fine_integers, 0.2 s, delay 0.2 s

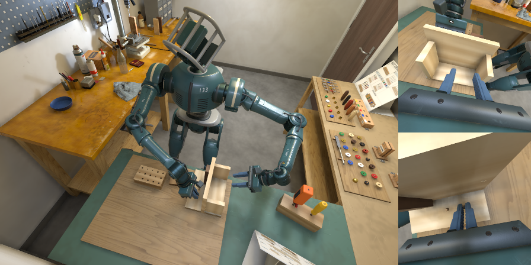R 496 146 63, -1 43 -90, 100 4 0, 6. L 415 310 159, 3 -82 -57, -100 -3 0, 40. Base. Camera 905 227 978, -66 -14 -74, -27 96 5
49603,14588,6336,-19282,-20117,-4454,617,41477,30991,15942,16693,-16137,8767,4011,0,0,0

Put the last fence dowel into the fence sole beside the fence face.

49618,14575,5133,-19332,-20191,-4443,17,41471,30993,15940,16693,-16136,8768,4011,1,-2,-3
